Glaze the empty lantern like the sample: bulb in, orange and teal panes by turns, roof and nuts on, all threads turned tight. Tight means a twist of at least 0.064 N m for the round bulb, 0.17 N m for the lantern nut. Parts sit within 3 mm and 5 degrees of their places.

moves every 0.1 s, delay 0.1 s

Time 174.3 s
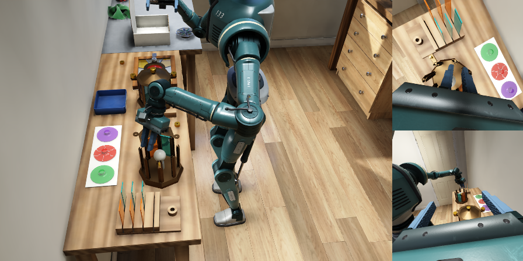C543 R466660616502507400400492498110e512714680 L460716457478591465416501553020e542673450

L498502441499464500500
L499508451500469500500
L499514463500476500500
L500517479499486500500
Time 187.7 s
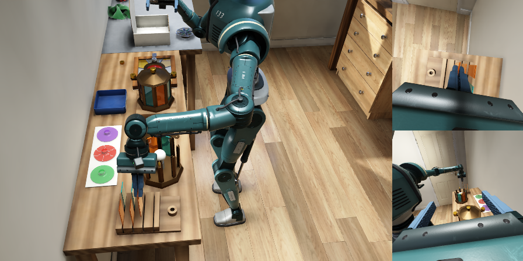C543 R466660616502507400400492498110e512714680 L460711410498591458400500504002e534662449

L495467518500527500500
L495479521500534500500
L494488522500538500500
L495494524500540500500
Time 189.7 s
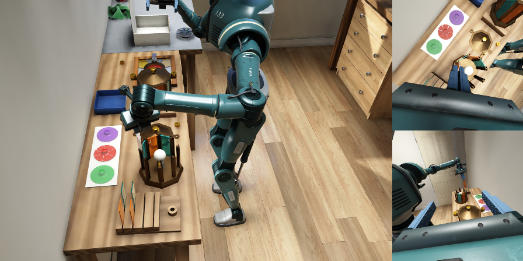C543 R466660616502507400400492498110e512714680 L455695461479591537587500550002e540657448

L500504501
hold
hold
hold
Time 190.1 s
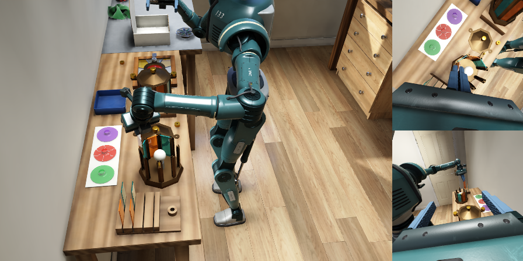C543 R466660616502507400400492498110e512714680 L455698463480591537588500547002e541657447

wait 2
L500504500499500499500
L501508501
L501509501499501499500
L500508500
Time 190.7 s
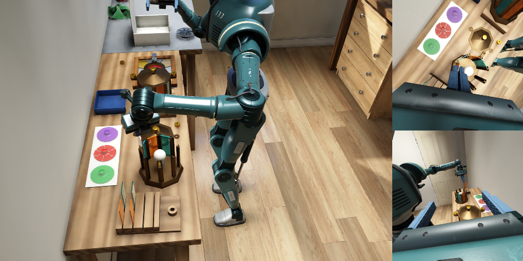C543 R466660616502507400400492498110e512714680 L455700463481591536588500547002e540657448

L500510500
L500514500
L501521500
L501529500
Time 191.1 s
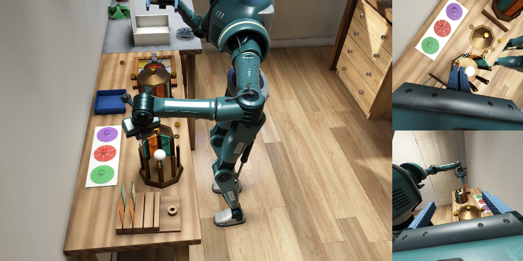C543 R466660616502507400400492498110e512714680 L455704463481591536588499547002e540658448

L500535500
L500537499
L501535499
L501530499500499500500
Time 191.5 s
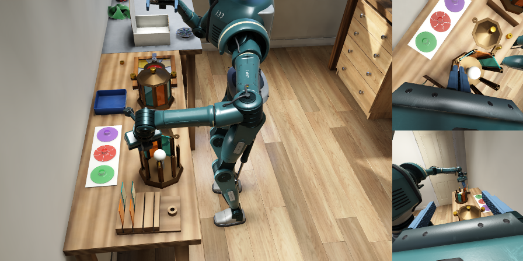C543 R466660616502507400400492498110e512714680 L455720463482591537589499546002e540659448

L501521499
L500514499
L500508499
L500505499
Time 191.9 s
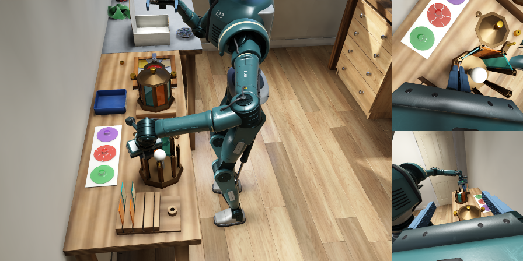C543 R466660616502507400400492498110e512714680 L455728463481591536588499547002e539662448

L501503499
L501502499
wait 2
L501502499500500499518
hold
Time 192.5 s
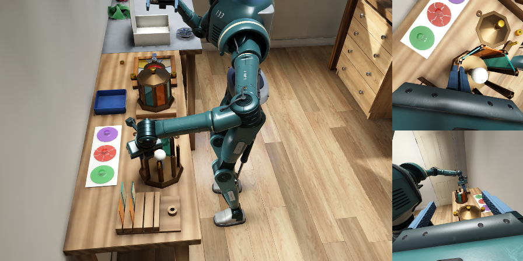C543 R466660616502506400400492498110e512714680 L455729463481591536588500547002e539662448

hold
hold
hold
hold
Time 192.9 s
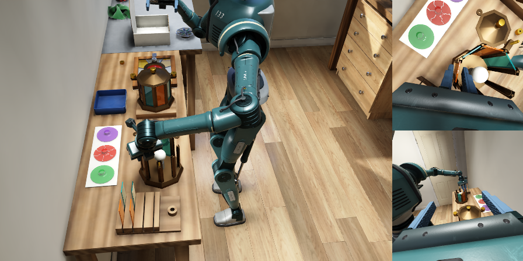C543 R466660616502506400400492498110e512714680 L455730463482591536588499547020e539662448

hold
hold
L500488500
L499476499500499500500
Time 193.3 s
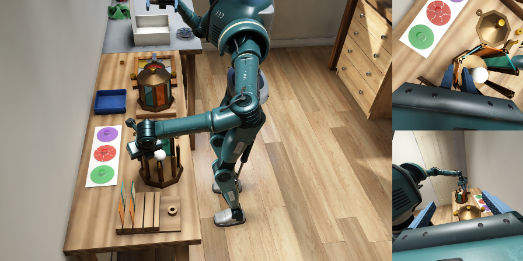C543 R466660616502507400400492498110e512714680 L455729463482591536588499547020e539662448

L498470495500492500500
L497472491500482500500
L495481486500470500500
L494491483500460500500
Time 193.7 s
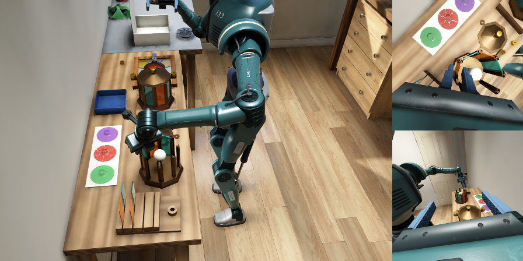C543 R466660616502507400400492498110e512714680 L454718460475591532578499562020e542658448

L494498481501455500500
L495500480501454500500
L495500479500454500500
L496500479500454499500
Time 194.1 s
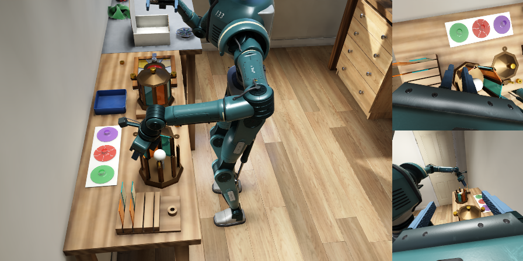C543 R466660616502507400400492498110e512714680 L452717452461591511526499597020e547653447

L496500478501453500500
L497501478501453500500
L498501478500453500500
L499501479500454500500
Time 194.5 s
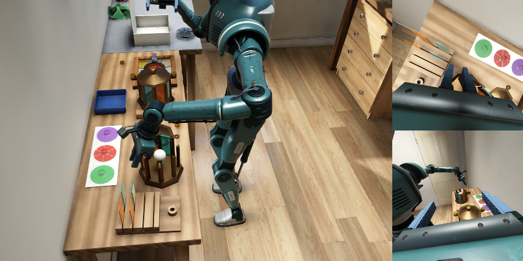C543 R466659616502507400400492498110e512714680 L450717443463591484460500592020e546654447

L500501479500454500500e478515501
L500501479500453500500e473516503
L501501481500453500500e471515504
L502504483500455500500
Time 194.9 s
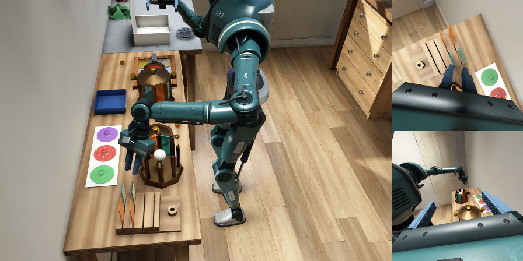C543 R466660616502507400400492498110e512714680 L450717434481591464411500546020e537660448

L501507485500461500500
L501512488500469499500
L500514492500482500500
L500514497500493500500
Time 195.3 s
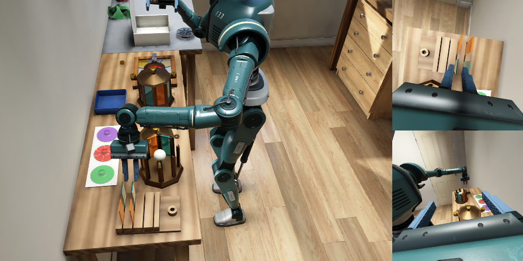C543 R466659616502507400400492498110e511715680 L451720428502591459400500497020e526667451

L501509499
hold
hold
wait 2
L499509498
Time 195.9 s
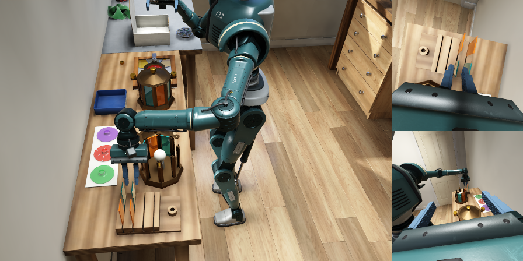C543 R466660616502507400400492498110e511715680 L451723428503591458400500494020e525668451

L499517496
L500519496
L500515497
L500509499
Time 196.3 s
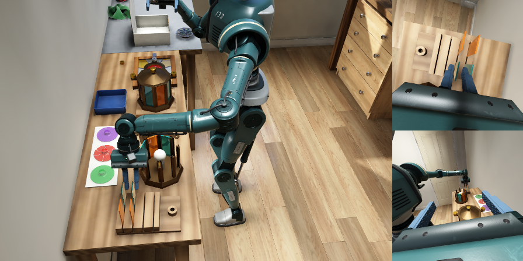C543 R466660616502507400400492498110e511715680 L451728426503591458400500494020e524670452

hold
hold
L500500500500500500496
hold
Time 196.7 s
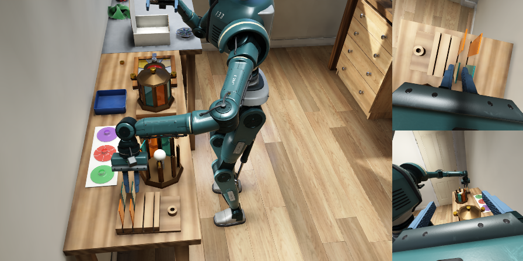C543 R466660616502507400400492498110e511715680 L451731426503591458400500494020e524670452

L500500500500500500496
hold
L500500500500500500497
hold
